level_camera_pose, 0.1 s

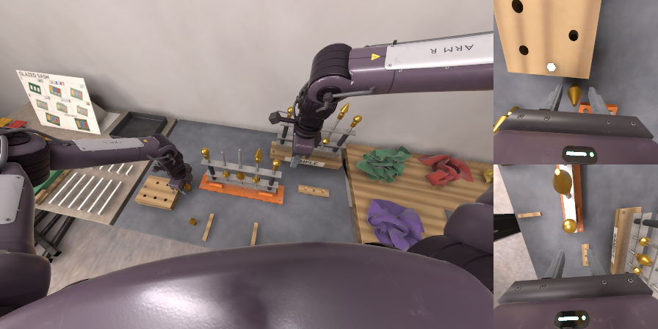R 156 437 315, 0 100 0, 20 0 98, 43. L -274 694 335, 0 100 0, 20 0 98, 50. Base. Camera 1579, 0 83 55, 100 0 0
R539609329500600500520500598043 L431674334500600500520500598050 B500500500

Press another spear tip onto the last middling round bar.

L432676333500600499520500598010
